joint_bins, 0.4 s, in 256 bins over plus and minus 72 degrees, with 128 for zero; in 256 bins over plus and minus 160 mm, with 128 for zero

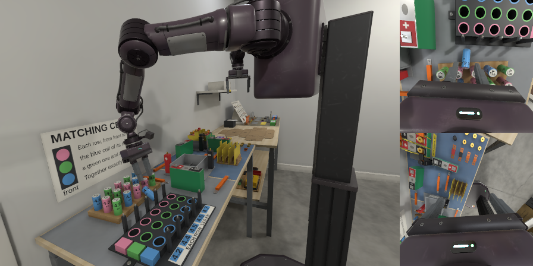R joints 161 61 -146 123 -84 29 -167, 381 -320 404, 0 0 -100, -82 -57 0, 110. L joints 88 38 -126 68 -67 22 -50, 478 325 103, -28 -4 -96, -16 99 0, 38. Torso joints 855. Base. Camera -94 710 407, 59 -78 -22, -80 -59 -5

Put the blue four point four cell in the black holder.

128 128 128 128 128 128 128 255 118 125 132 121 131 125 125 88 128 128 128 128
